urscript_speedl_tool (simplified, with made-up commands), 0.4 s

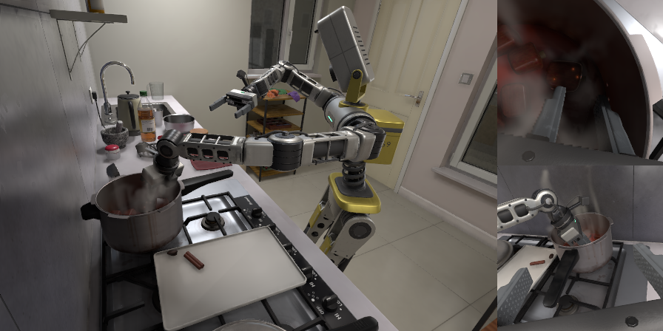R -70 251 920, -59 27 -76, -79 -1 62, 110. L -259 457 688, -36 90 25, 58 0 82, 32. Base. Camera 582, 2 45 89, 100 -6 0

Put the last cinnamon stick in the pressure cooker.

right: speedl(in_tool([0.000, 0.000, 0.000, 0.00, 0.00, 0.00]), a=5)
right: rq_move(0)
left: speedl(in_tool([0.038, -0.012, -0.180, 0.00, -0.05, 0.03]), a=5)
left: rq_move(180)
set_base([0.000, 0.000, 0.000])
